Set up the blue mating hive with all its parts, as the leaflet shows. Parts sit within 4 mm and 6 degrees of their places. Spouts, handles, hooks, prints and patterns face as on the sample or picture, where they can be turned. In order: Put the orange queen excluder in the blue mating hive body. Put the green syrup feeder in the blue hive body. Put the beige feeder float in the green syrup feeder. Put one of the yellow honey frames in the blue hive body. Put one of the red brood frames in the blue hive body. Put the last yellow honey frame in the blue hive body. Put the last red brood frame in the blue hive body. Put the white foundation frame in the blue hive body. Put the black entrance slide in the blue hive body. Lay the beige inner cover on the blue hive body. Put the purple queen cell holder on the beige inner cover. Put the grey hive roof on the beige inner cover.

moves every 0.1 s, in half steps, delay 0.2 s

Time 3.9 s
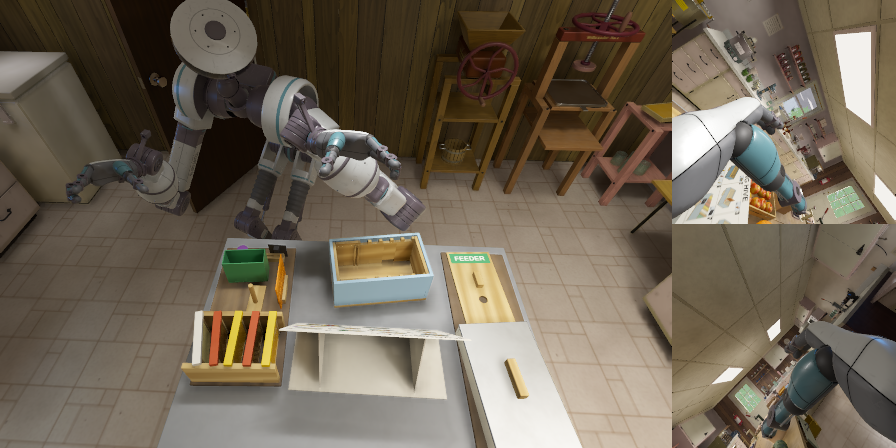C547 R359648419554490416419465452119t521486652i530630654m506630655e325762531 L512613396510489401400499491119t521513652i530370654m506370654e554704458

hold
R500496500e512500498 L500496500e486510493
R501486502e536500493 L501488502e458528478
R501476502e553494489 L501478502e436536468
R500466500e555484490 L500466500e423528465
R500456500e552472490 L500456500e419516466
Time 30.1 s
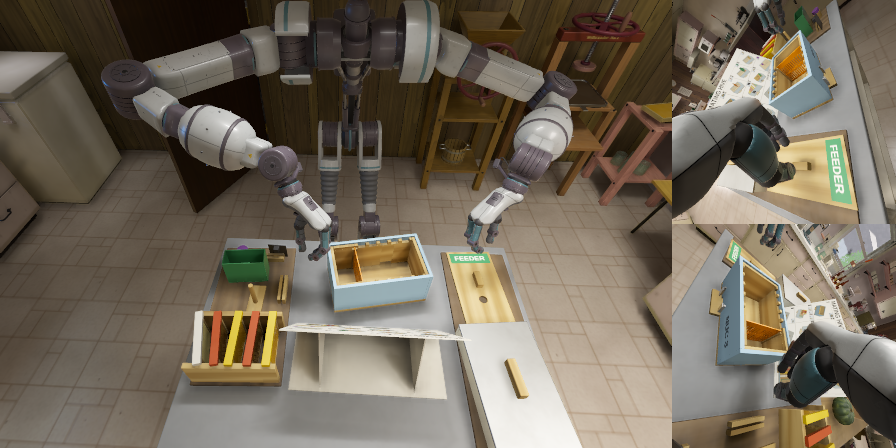C547 R479693407480594474585504448018t522539653i530577654m506577654e365612477 L608699418514597478588498548031t521468653i530416655m506416654e682646536

R443504501500536500500e484504527
R443504501500536500500e485502526
R443504501500536500500e487504524
R442506502500538500500e485504523
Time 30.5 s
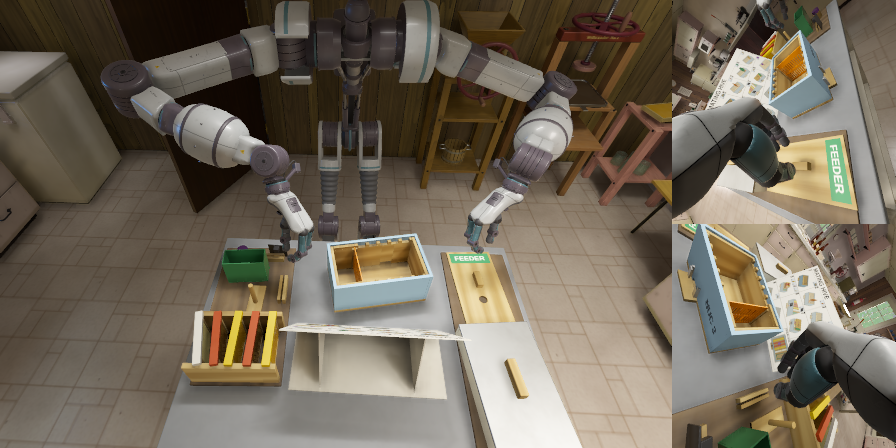C547 R466694408475595479568502427018t522539653i530577654m506577654e360614484 L608699418514597478588498548031t521468653i530416655m506416654e682647536

R440504501497538500500
R440504501497536500500
R438504501500536500500
R436506502500536500500
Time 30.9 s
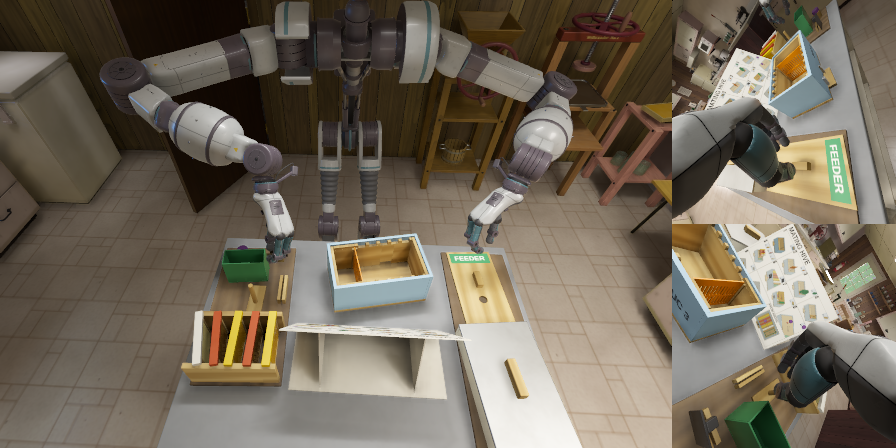C547 R454695408471595486545501411018t522539653i530577654m506577654e357615490 L608699418514597478588498548031t521468653i530416655m506416654e682647536

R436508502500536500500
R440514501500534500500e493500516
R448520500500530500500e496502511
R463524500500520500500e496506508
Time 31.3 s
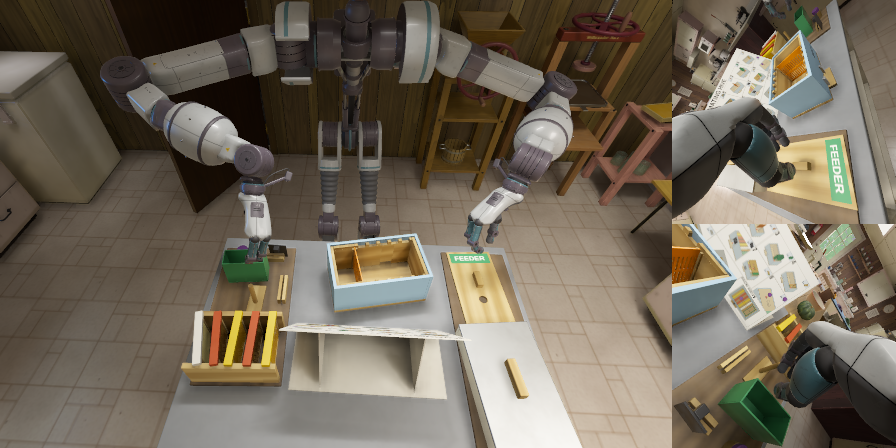C547 R438696409469595495517501401018t522539653i530577654m506577654e354617496 L608699418514597478588498548031t521468653i530416655m506416654e682647536

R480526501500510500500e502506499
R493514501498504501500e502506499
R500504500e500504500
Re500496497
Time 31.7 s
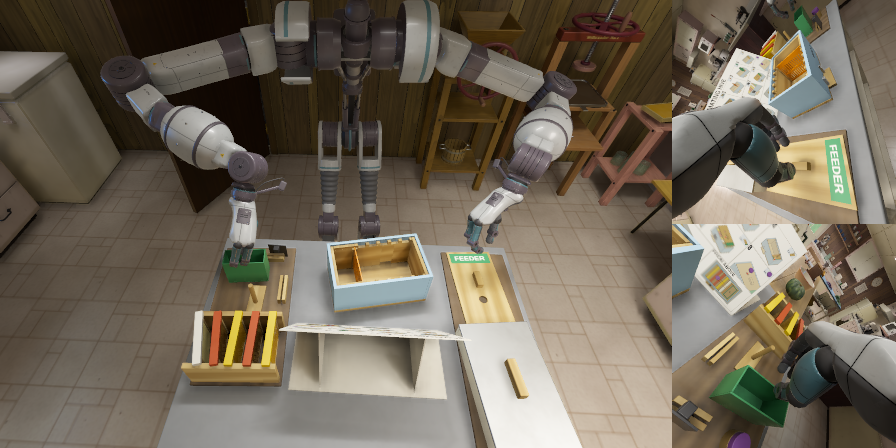C547 R431701409469595499504500400018t522539653i530577654m506577654e354618497 L608699418514597478588498548031t521468653i530416655m506416654e682647536

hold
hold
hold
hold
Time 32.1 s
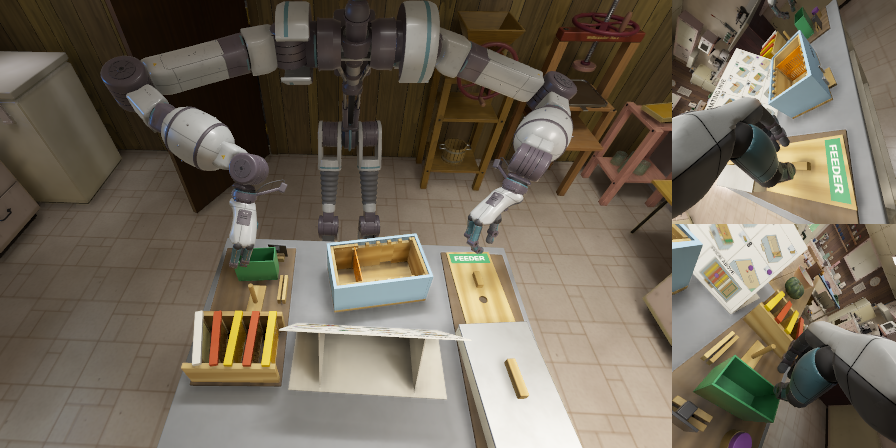C547 R432701409469595499504500400018t522539653i530577654m506577654e354617497 L608699418514597478588498548031t521468653i530416655m506416654e682647536

R510506502
R519510504
R531518505
R535524507501500502500
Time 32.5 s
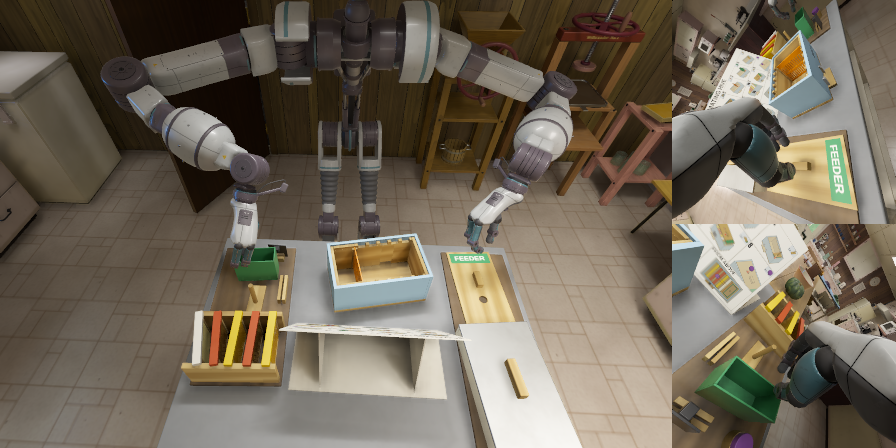C547 R433702409469595499504500400018t522539653i530577654m506577654e355618495 L608699418515596478588498548031t521468653i530416655m506416654e682647536

R525530505
R511530501
R503526500
R500522503
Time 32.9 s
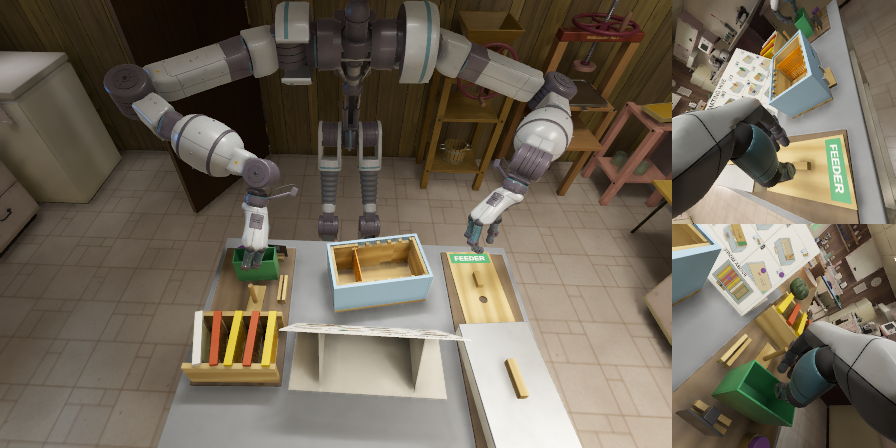C547 R439708410468595499504500400018t522539653i530577654m506577654e357621490 L608699418514597478588498548031t521468653i530416655m506416654e682647536

R498512501
hold
hold
Rt500507501i500495500m500494501
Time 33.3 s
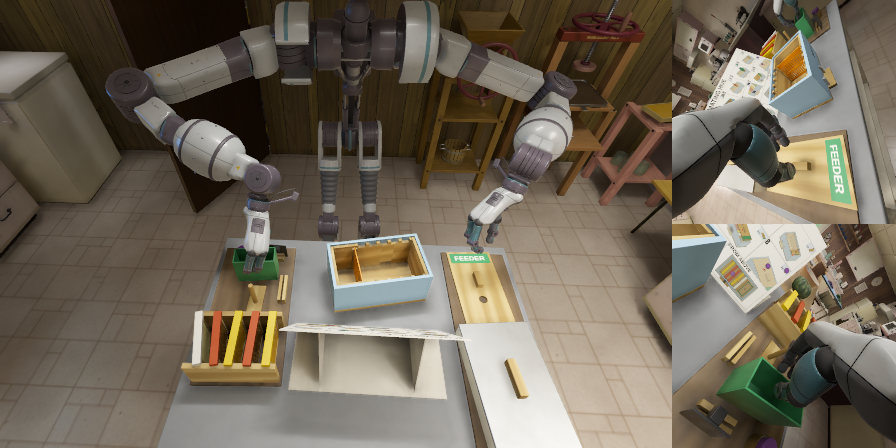C547 R439711410468595499504500400018t522539653i530577654m506577654e358623490 L608699418514596478588498548031t521468653i530416655m506416654e682647536

Rt501510499i500493499m500493500
Rt501512498i500492498m500493498
Rt501510497i500491497m500493497
Rt501509498i500492498
Rt501513497i500492498m501492498
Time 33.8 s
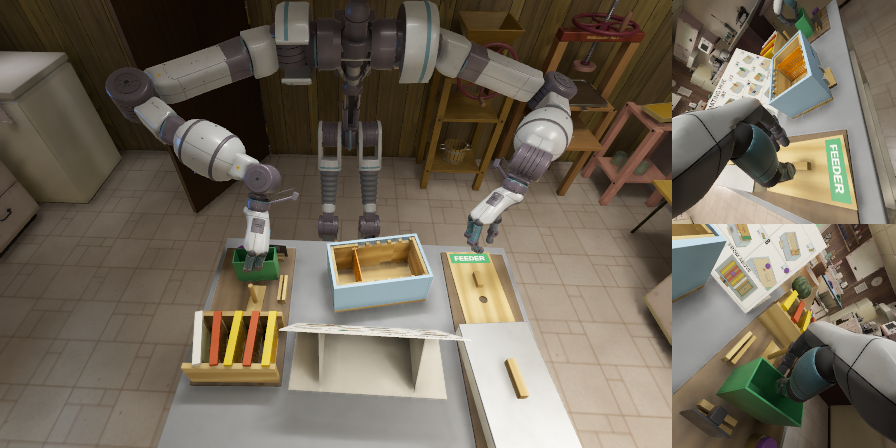C547 R438711410468595499504500400001t523549652i530570653m506570654e358623490 L608699418514597478588498548031t521468653i530416655m506416654e682647536

Rt501515496i500491497m501492497
Rt502518494i499489496m501491497
Rt502520492m500490495
Rt501521491
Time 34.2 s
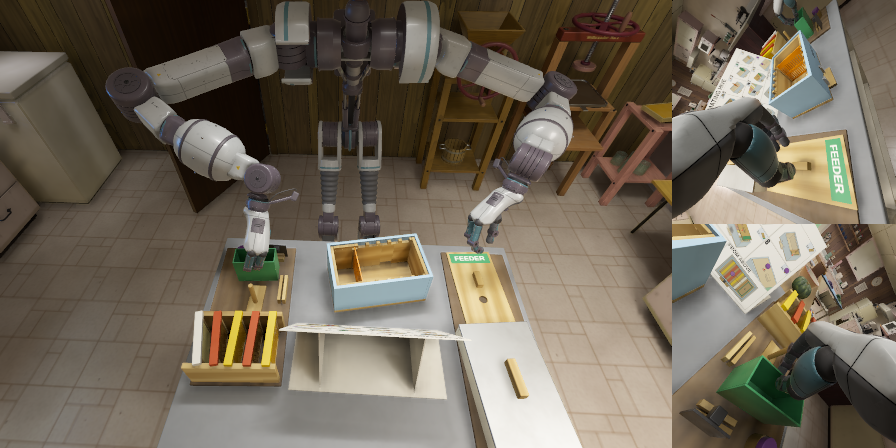C547 R439711410468595499504500400000t523550653i530568653m506568654e358623490 L608699418514597478588498548031t521468653i530416655m506416654e682647536

hold
hold
R500488500
R500472500
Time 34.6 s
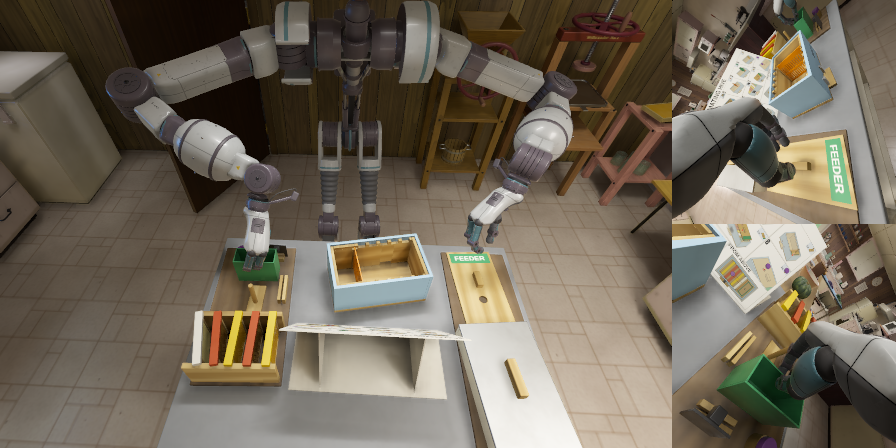C547 R439711410468595499504500400000t523550653i530568653m505567654e358623490 L608699418514597478588498548031t521468653i530416655m506416654e682647536

R502446499
R502424499e492468509
R503404500e492460509
R508394501500496500500e493462511
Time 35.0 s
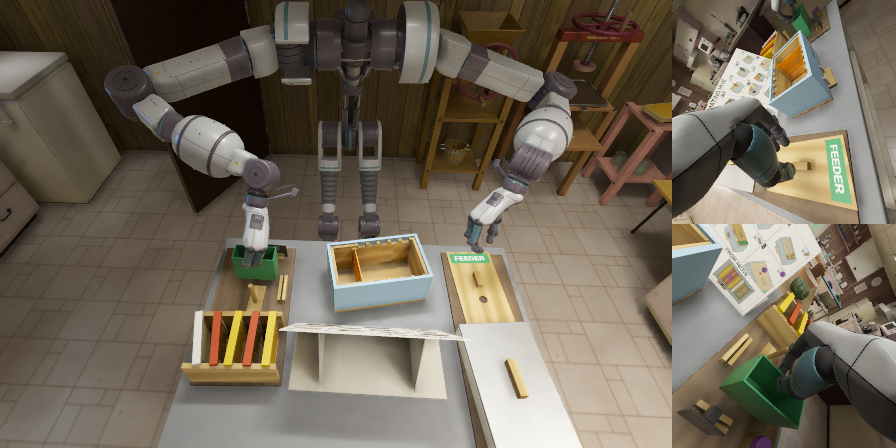C547 R438705410468595499504500400000t523550653i530569653m505566653e357621491 L608699418514597478588498548031t521468653i530416655m506416654e682647536

R526402499502486499500e497464503
R543416498502474499500
R556446497501466502500
R559466495500464500500
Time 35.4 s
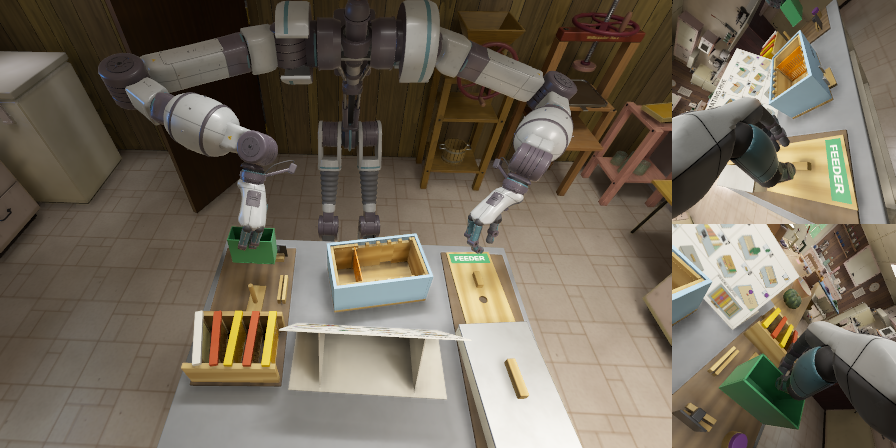C547 R441684410469595497508500400000t523550653i530569653m505566653e355613493 L608698418515596478588498548031t521468653i530416655m506416654e682646536

R560486496500462500500
R558492498500462500500
R557496499500462500500e511492482
R556498497500462497500e507492486
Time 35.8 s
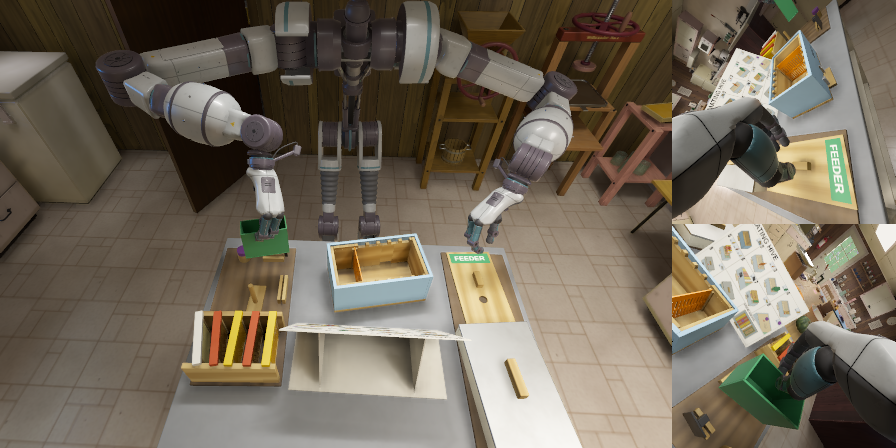C547 R455676409470595488538501407000t523550653i530569653m505566653e358610489 L608699418515597478588498548031t521468653i530416655m506416654e682647536

R554498496500462497500e510494484
R554502496502462499500e510498481
R554494496500462500500
R553498497502462499500
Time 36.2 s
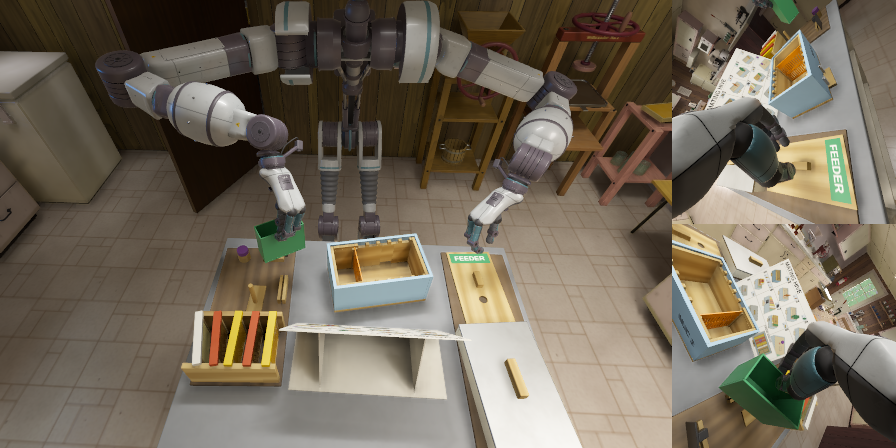C547 R465676409474595482559501419000t523550653i530569653m505566653e359609486 L608699419514597478588498548031t521468653i530416655m506416654e682647536

R553500497500462497500
R551496496499462498500
R553496497500462500500
R554496496502462499500e521486469
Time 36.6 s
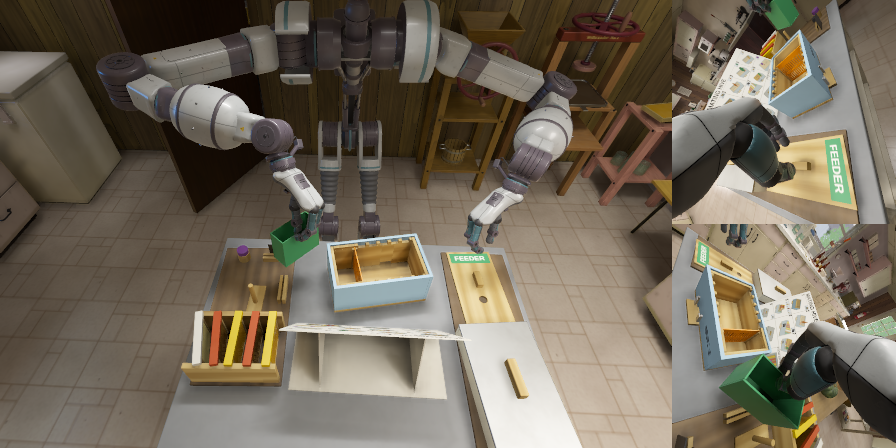C547 R479675408481595475581501442000t523550653i530569653m505566653e363608480 L608699418515597478588498548031t521468653i530416655m506416654e682647536

R554496496502462499500e524484467
R554496496502462499500e526488465
R554498496500462497500e531492463
R556494495499464498500
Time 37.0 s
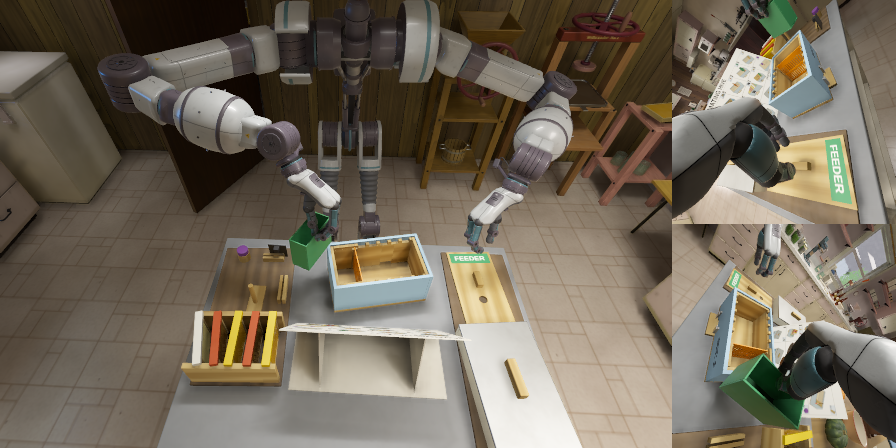C547 R490674407489595471595501467000t523550653i530569653m505566653e369605472 L608699418515597478588498548031t521468653i530416655m506416654e682647536

R556496495500464500500
R559500495500462500500
R556508495500464500500
R549518496500470500500
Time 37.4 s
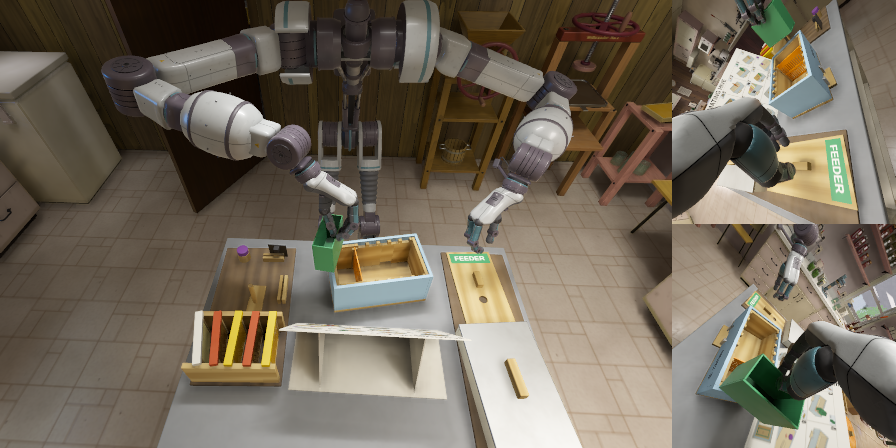C547 R503674406498595469600501494000t523550653i530569653m505566653e376605464 L608699418515596478588498548031t521468653i530416655m506416654e682647536

R530524498502480499500
R513524500e511508488
R503516500500498500500
R501508502
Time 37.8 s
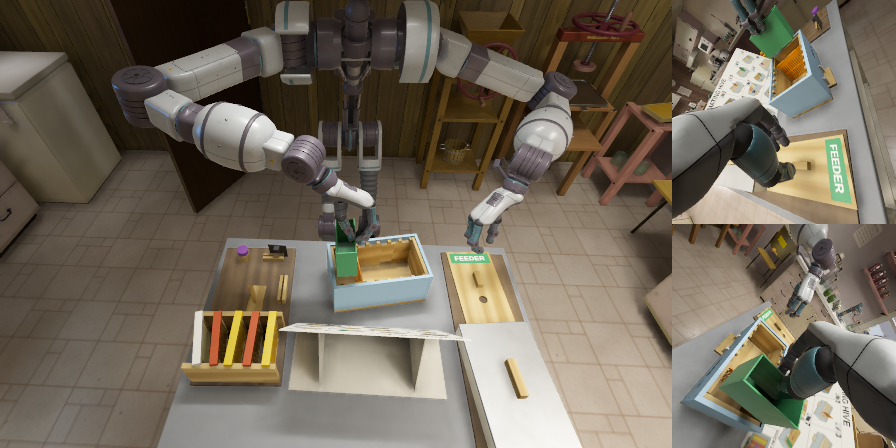C547 R512677406503595470599501513000t523550653i530569653m505566653e382608459 L608699418515597478588498548031t521468653i530416655m506416654e682647536

hold
hold
hold
hold
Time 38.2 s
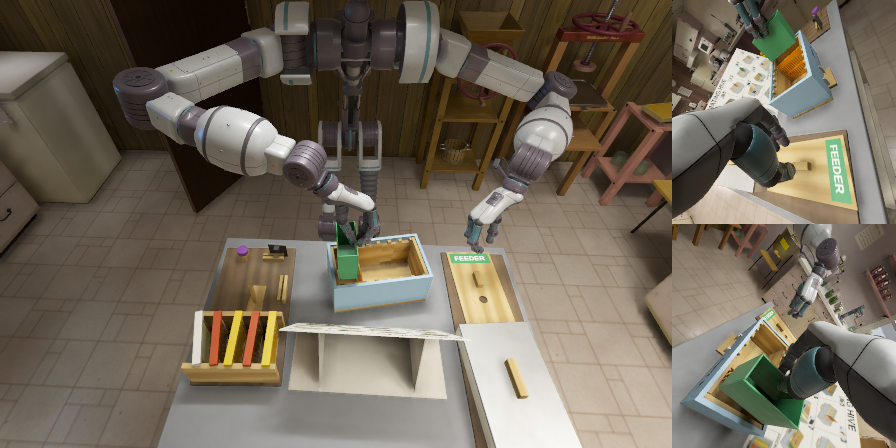C547 R512679406504595470599501514000t523550653i530569653m505566653e382608458 L608699418515596478588498548031t521468653i530416655m506416654e682647536

hold
R500502500500496500500
R501504502500492503500
R501510502502486506500
R504512502504484507500
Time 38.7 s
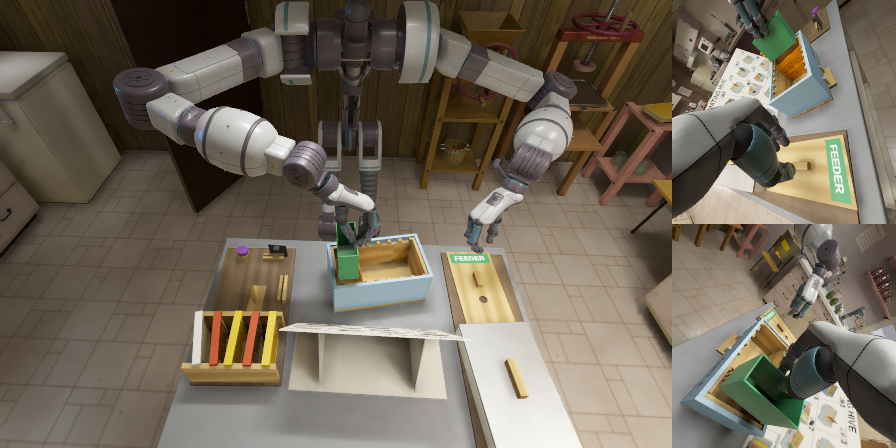C547 R512680406504595470599501516000t523550653i530569653m505566653e382608458 L608699418514597478588498548031t521468653i530416655m506416654e682647536

R503518500504488505500
R500520500503496503500
R496518501
R496512501
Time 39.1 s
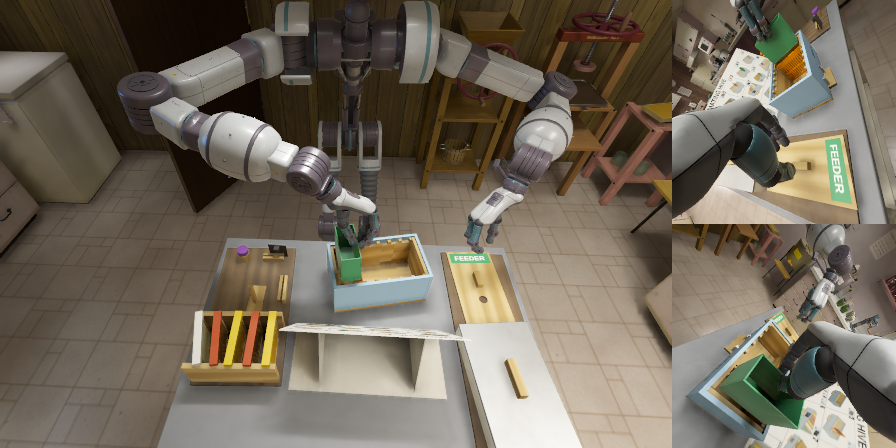C547 R513683406503596472597504525000t523550653i530569653m505566653e385609455 L608699418514597478588498548031t521468653i530416655m506416654e682647536

R496514501
R497516500
R497516500
R500512500
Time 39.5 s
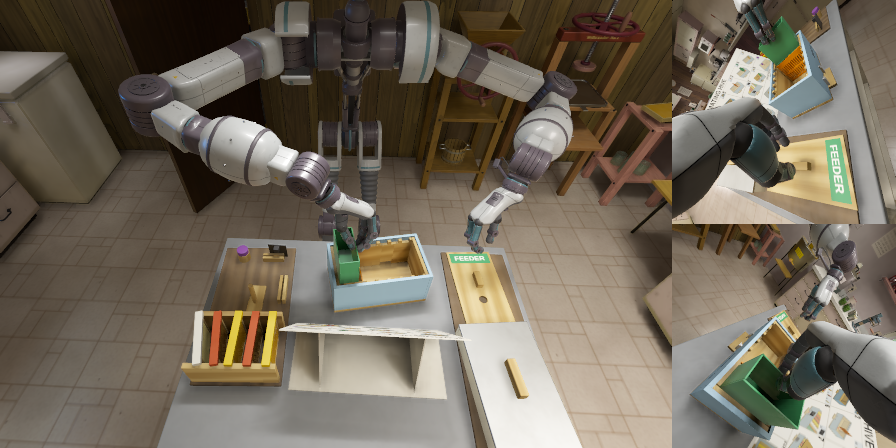C547 R512686406503596472597504525000t523550653i530569653m505566653e385611455 L608699418514596478588498548031t521468653i530416655m506416654e682647536

R500508500
hold
R500500500
hold
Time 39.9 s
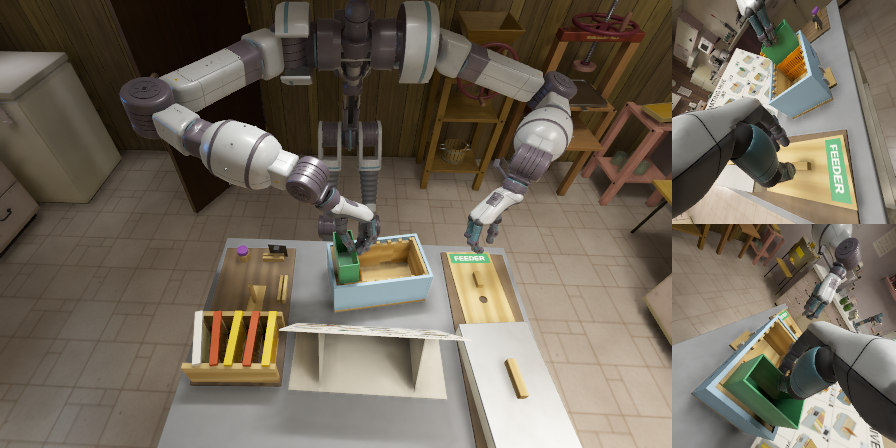C547 R512689406503596472597504525000t523550653i530569653m505566653e385613455 L608699418514597478588498548031t521468653i530416655m506416654e682647536

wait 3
R500508500e502498499
R500520500e507502496
R503534500e509512495
R503544500e510520494
R502548499e506522495
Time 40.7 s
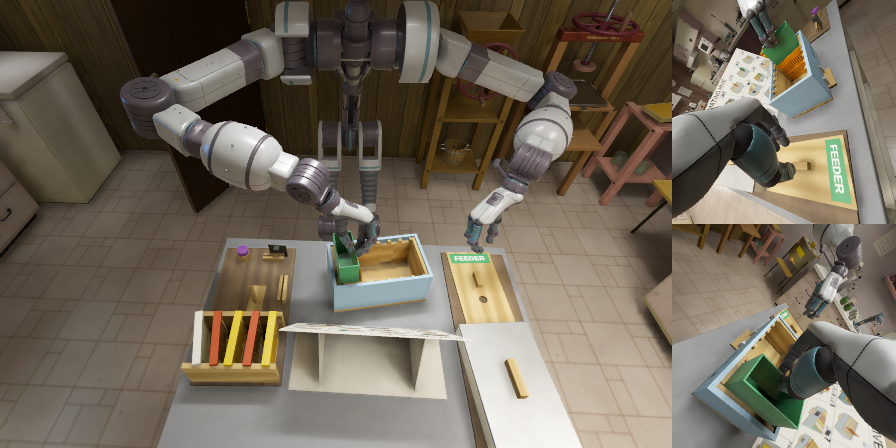C547 R512691406503596472597504525000t523550653i530569653m505566653e385613455 L608699418514597478588498548031t521468653i530416655m506416654e682647536

R502538499
R502528499
R501520502
hold
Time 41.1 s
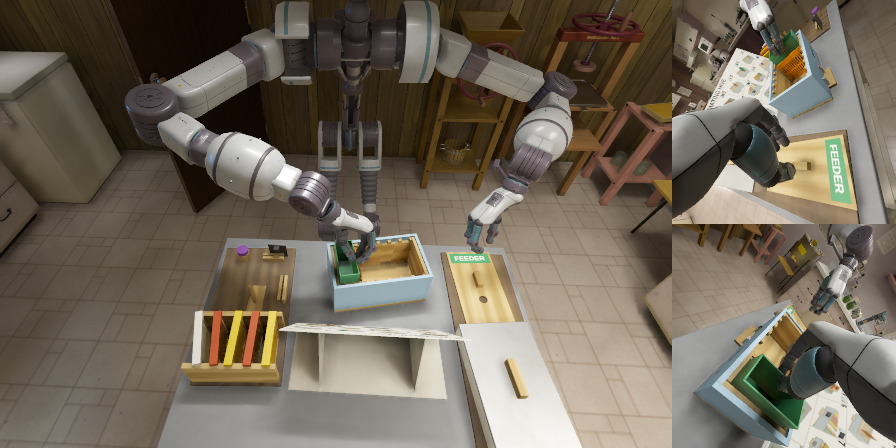C547 R512701406503596472597504525000t523550653i530569653m505566653e387618454 L608699418514597478588498548031t521468653i530416655m506416654e682647536

R500502500
hold
hold
Rt500503499i500505500m500506500
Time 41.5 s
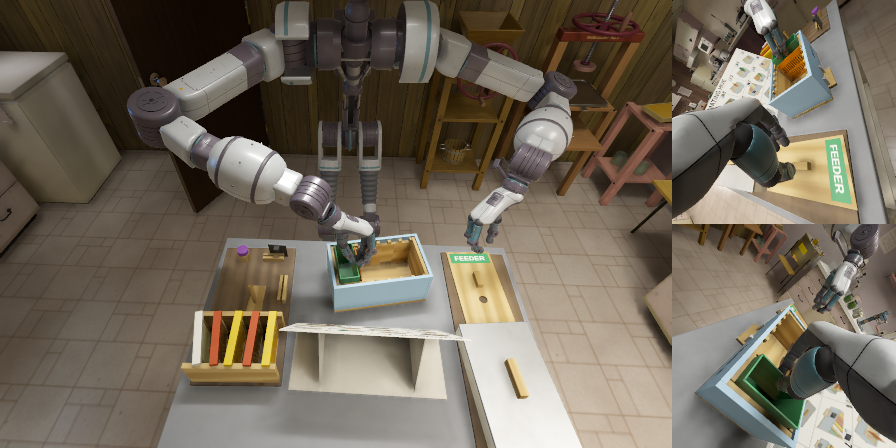C547 R512702406503596472597504525000t523550653i530569653m505566653e387619454 L608699418514596478588498548031t521468653i530416655m506416654e682647536

Rt500505498i499505500
Rt500506498i498505500m501506500
Rt500507497i498505499m501506499
Ri499505499m500506499
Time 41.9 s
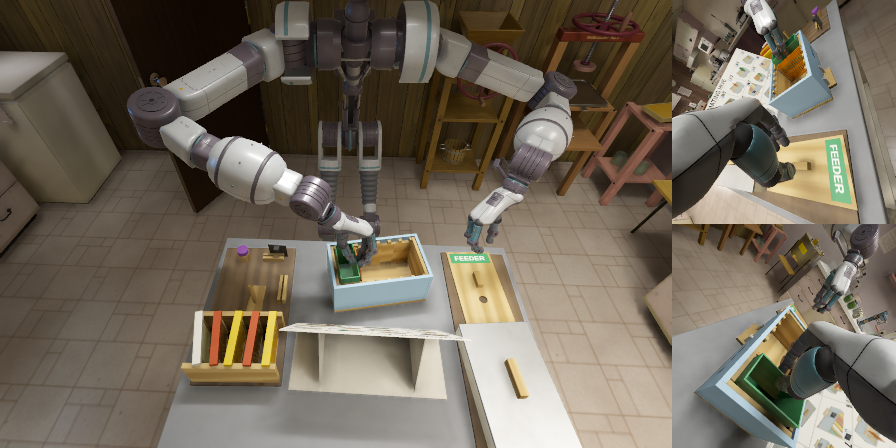C547 R512703406503596472597504525001t523552652i529573653m505572653e387619454 L608699418514597478588498548031t521468653i530416655m506416654e682647536

Rt499505498i501505500m499506500
Ri502505499m499507501
Rt499503499i501506500
Rt498502500i501506500
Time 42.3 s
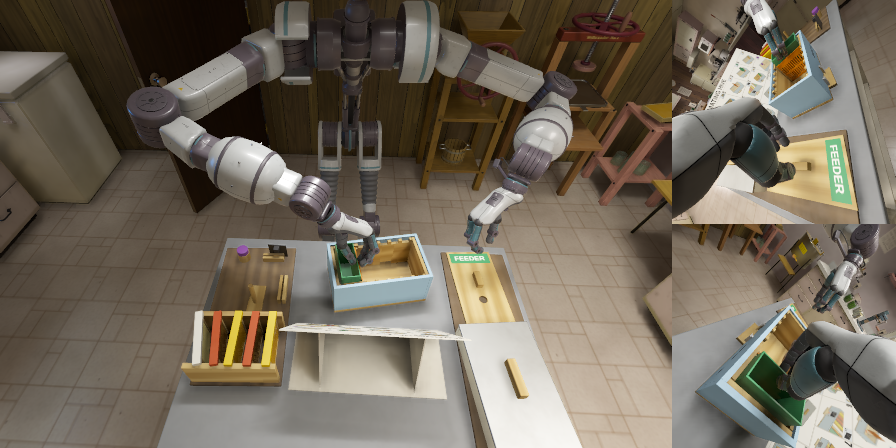C547 R512703406503596472597505525004t523554651i528579653m506578653e387619454 L608699418515597478588498548031t521468653i530416655m506416654e682647536

Rt498502500
Rt498502500
hold
R501502502t499503498
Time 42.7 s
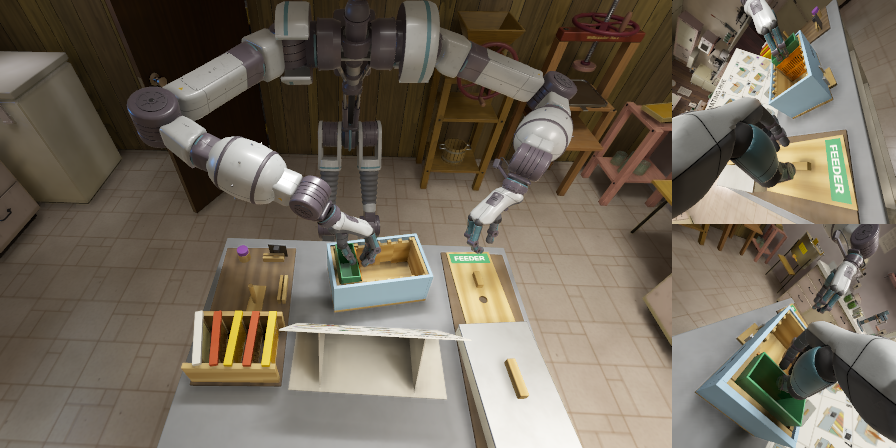C547 R512702406503596472597505525012t521552652i530586652m505583653e387619454 L608699418514597478588498548031t521468653i530416655m506416654e682647536

R501508502
R500514500
R502518499t499504497
R502522499t500504498
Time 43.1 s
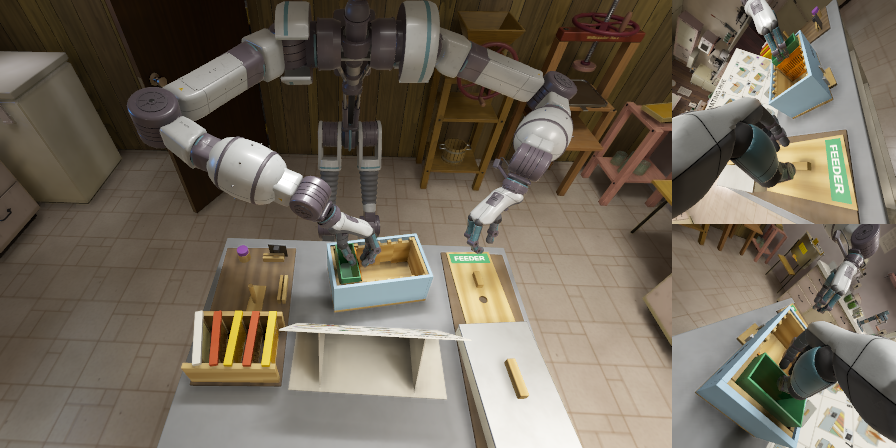C547 R512704406503596472597505525012t520552652i530586653m505583653e387620454 L608699418514597478588498548031t521468653i530416655m506416654e682647536

R501524502t500506498
R501522502t500508498
R503520500t501510497
R503516500t501510497e505502496
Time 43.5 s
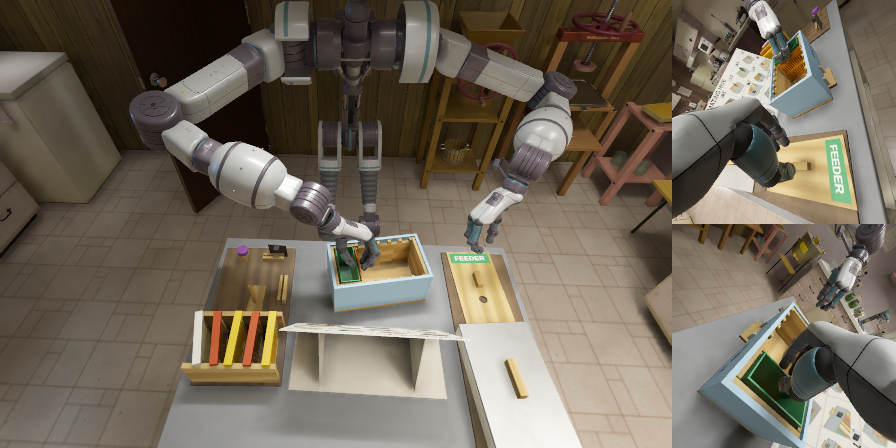C547 R512708406503596472597504525012t520552651i530586653m505583653e388622454 L608699418515597478588498548031t521468653i530416655m506416654e682647536

R503510503t501509498
Rt501507498i500499500
Rt500504499m499500501 L500500500
Rt500501499i499498500
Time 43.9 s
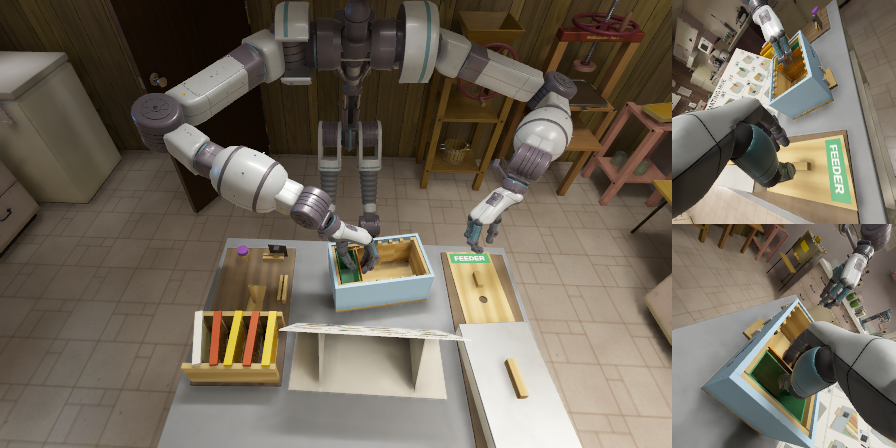C547 R512711406503596472597504525008t521556651i530586653m505583653e388623454 L608699418515597478588498548031t521468653i530416655m506416654e682647536

Rt496490503m500499501
Rt495482504i499497500m500498500
Rt495480504i500498500m501499499
Rt499493501i501499500
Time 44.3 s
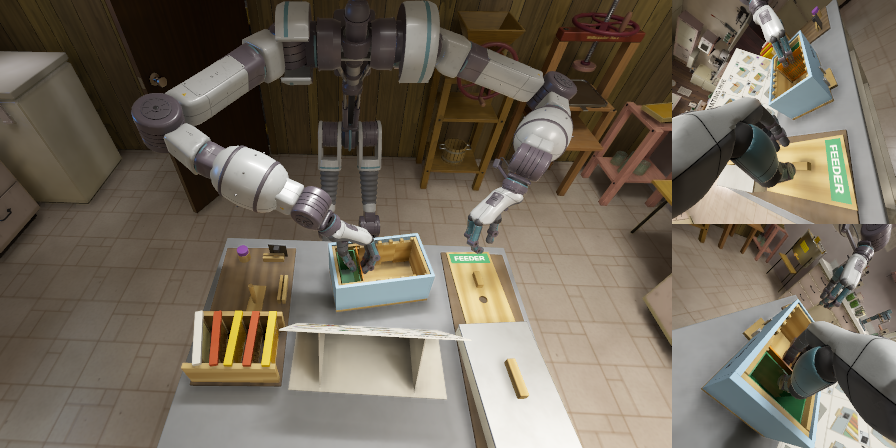C547 R512711406503596472597504525013t519551652i529585653m505583655e388623454 L608699418514597478588498548031t521468653i530416655m506416654e682647536

Rt502503499i502500500
Rt503507499i502501500m500501500
Rt502505499i502502500
Rt501503500i500502500
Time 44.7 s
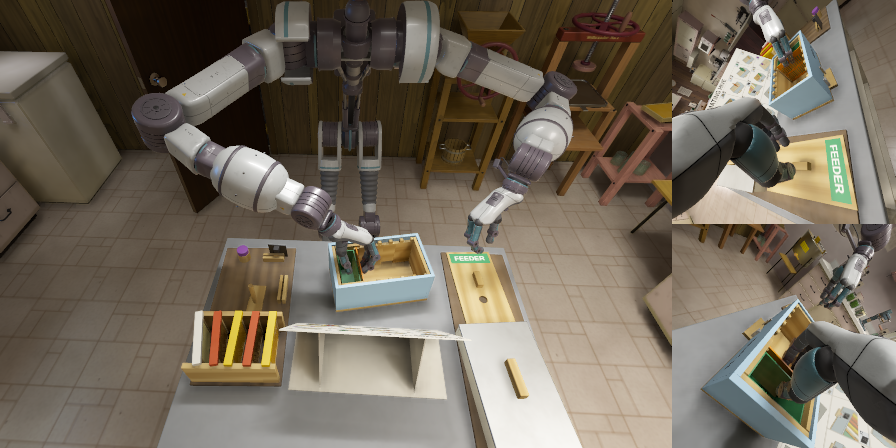C547 R512711406503596472597504525021t518542654i530585653m505583654e388623454 L608699418514597478588498548031t521468653i530416655m506416654e682647536

Ri499502500
Ri498500500
Ri499499500
hold
Ri500499500
R500498500
R500490500
R500476500
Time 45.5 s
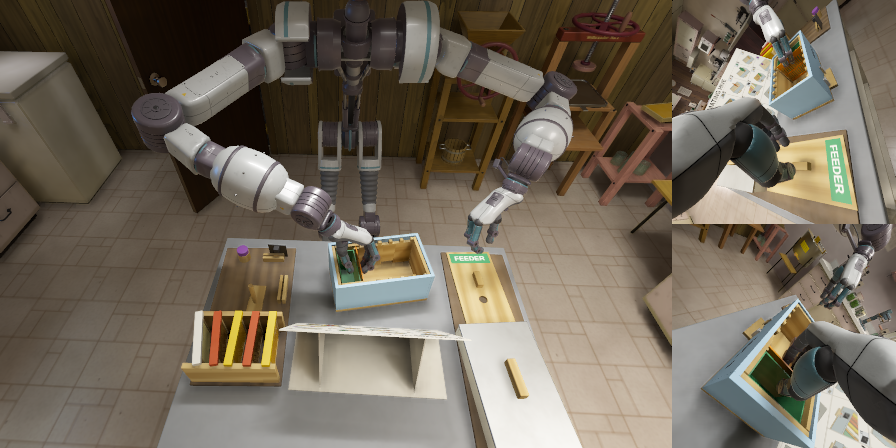C547 R512711406503596472597504525019t519545654i529586653m505584654e388623454 L608699418514597478588498548031t521468653i530416655m506416654e682647536

R500450500
R497430500e491464505
R481424496500510500500e479454515
R462430493500522500500t500501499i500500501m500501500
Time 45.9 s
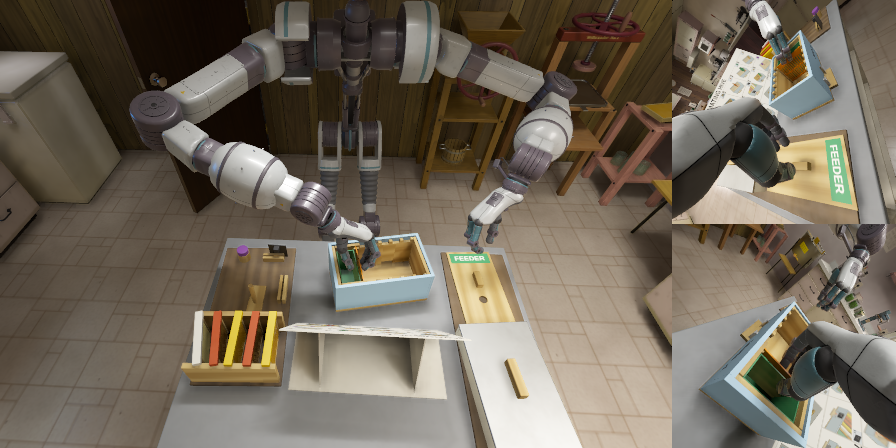C547 R512703406503596472597504525019t519545654i529586653m505584654e387618454 L608699418514597478588498548031t521468653i530416655m506416654e682647536

R448460491500532500500i500499501
R441486489498536501500m501501501
R439502486497538500500i500499501
R442504487497538500500
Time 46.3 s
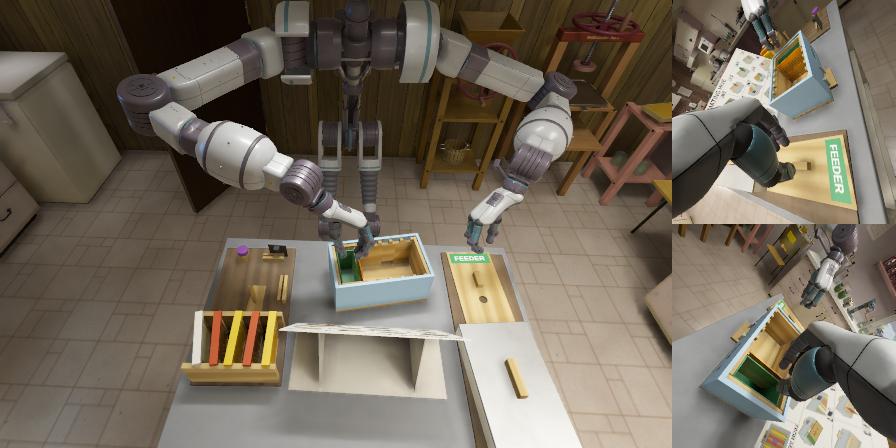C547 R505692404499596471599505511018t519546653i529586654m505584654e381612459 L608699418514597478588498548031t521468653i530416655m506416654e682647536

R443506488497538500500
R444502490497538500500e472500535
R444502490498538501500
R446504488498538501500
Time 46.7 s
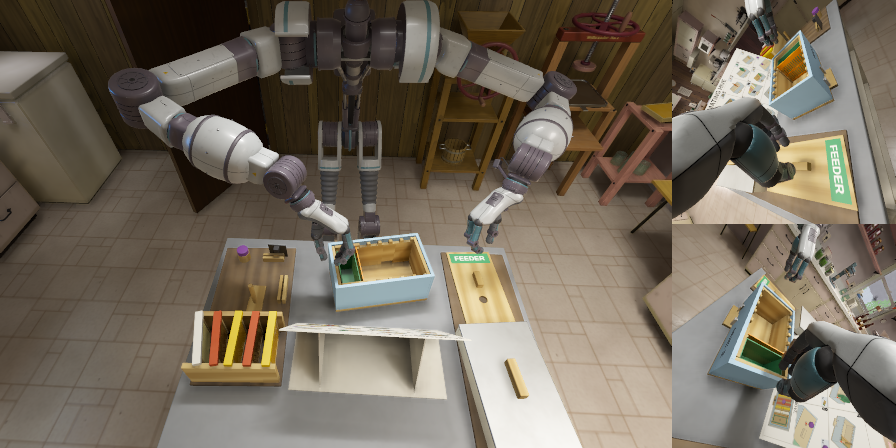C547 R492692402491595471598504482018t519546653i529585655m506585655e373613468 L608699418514597478588498548031t521468653i530416655m506416654e682647536

R444506487497538500500
R446504488497538500500
R446504488498538501500
R447504487497538503500
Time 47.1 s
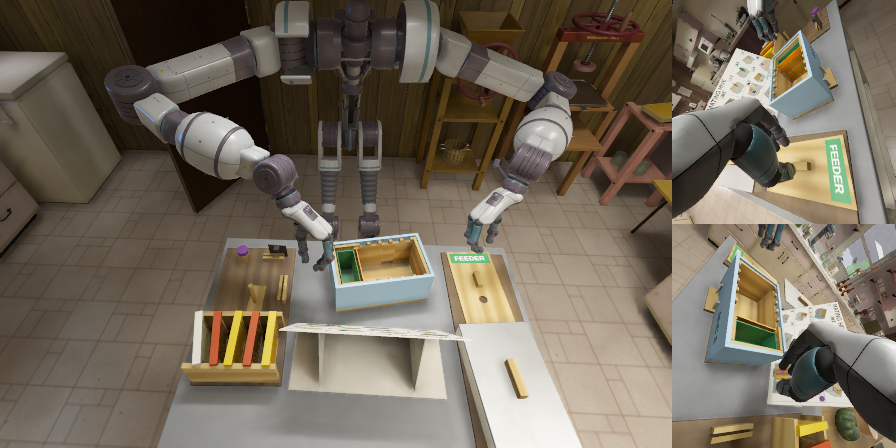C547 R480693399483595474589504455018t519546653i529585655m506585655e367614474 L608699418514597478588498548031t521468653i530416655m506416654e682647536

R444506487497538503500e487506519
R444504487497536500500e489502518
R446502488497536500500
R443504488498538501500
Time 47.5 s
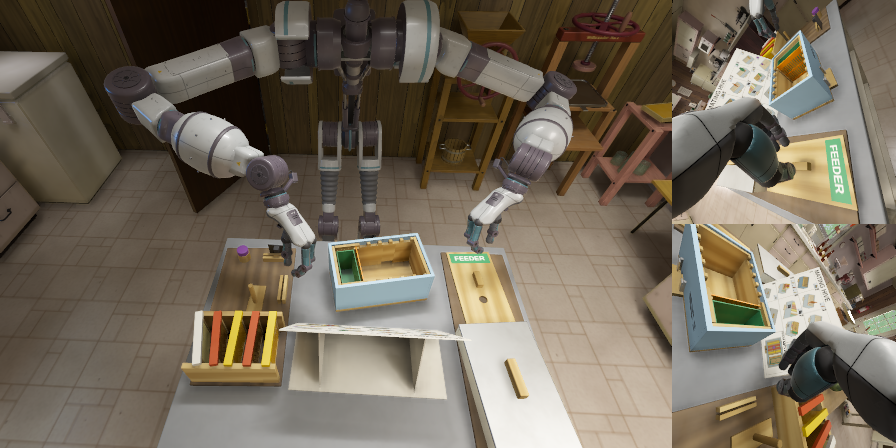C547 R468694396475595478573503432018t519546653i529585655m506585655e364616479 L608699418514597478588498548031t521468653i530416655m506416654e682647536

R444502487497538503500
R444506487497538503500
R442506487498538501500
R440506485498538501500e495500507
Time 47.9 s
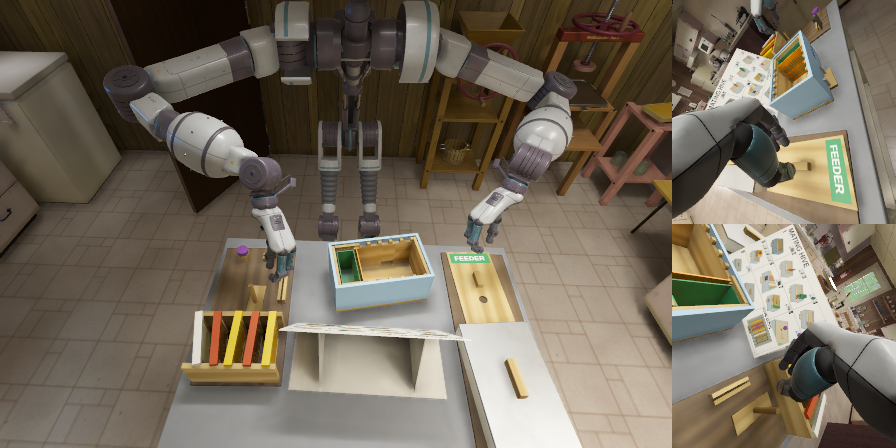C547 R456695394470594485551502414018t519546653i529585655m506585655e362618483 L608699418514596478588498548031t521468653i530416655m506416654e682647536

R442514487498536501500e498502504
R448520489498530501500e500506503
R464526491498520501500
R482524494498510501500
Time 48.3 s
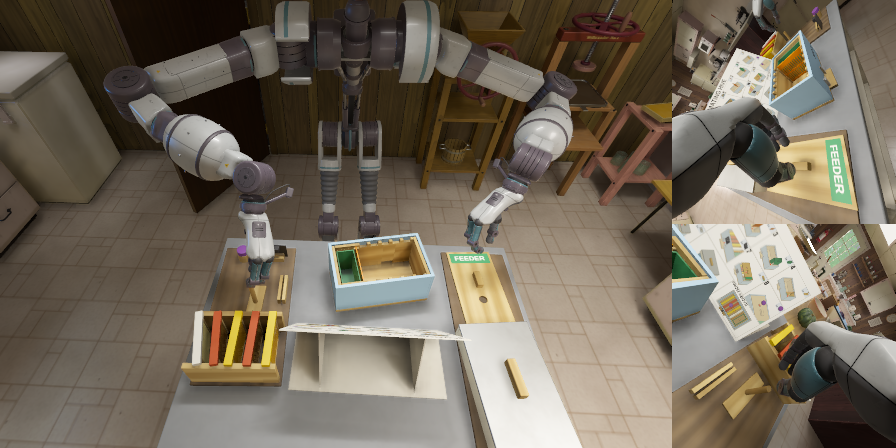C547 R443696391467594492526501403018t519546653i529585655m506585655e361619484 L608699418514596478588498548031t521468653i530416655m506416654e682647536

R496516498498504501500
hold
R500500500
hold
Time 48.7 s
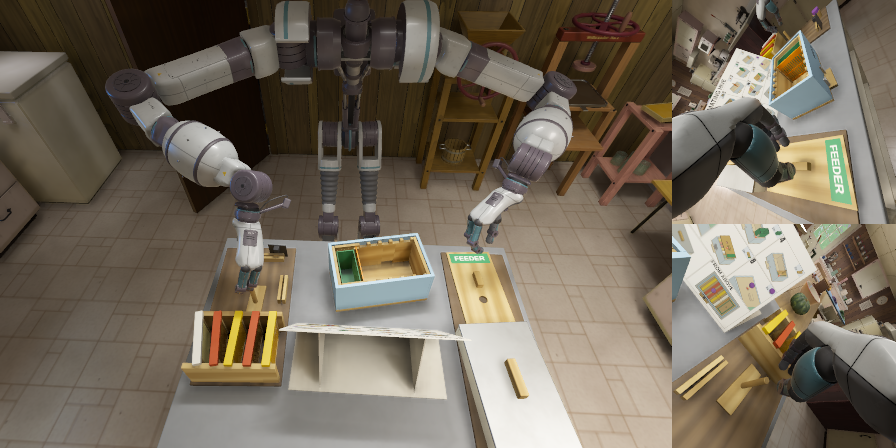C547 R438701390466594495516500401018t519546653i529585655m506585655e361621484 L608699418514597478588498548031t521468653i530416655m506416654e682647536

hold
Rt508491500i500496500m499494501
Rm500489496
Rt507491501m500489496
Rt504496501m501490496
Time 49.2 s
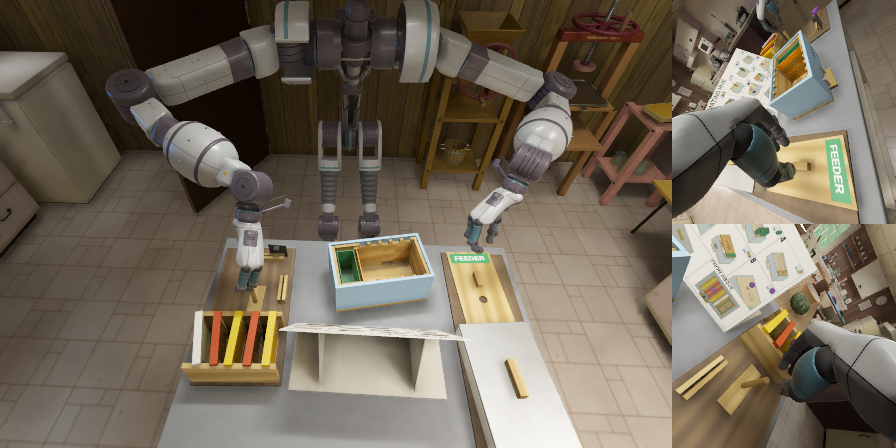C547 R438701390466594495516500401019t521544653i529584655m506583655e361621484 L608699418514597478588498548031t521468653i530416655m506416654e682647536

Rm501490495
Rm501490495
Rm500490494
Rm500491494
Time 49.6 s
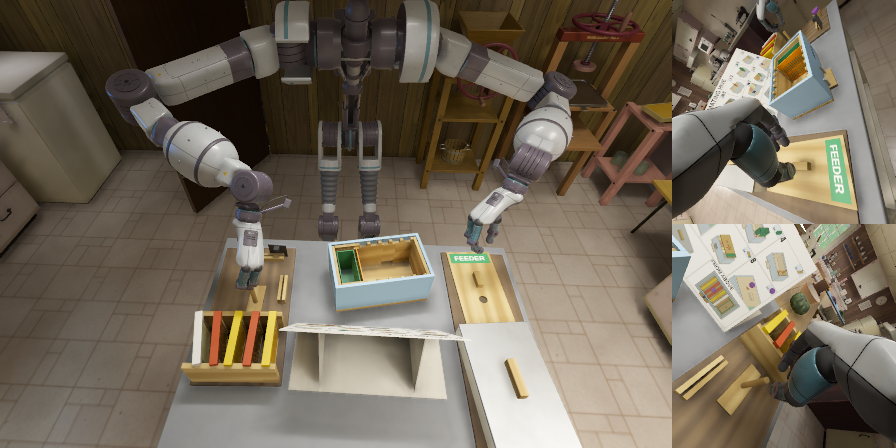C547 R438701390466594495516500401019t529536654i529581655m507569650e361621484 L608699418514597478588498548031t521468653i530416655m506416654e682647536

Rm500491494
Rm500491493
Rm501492493
Rm500492493
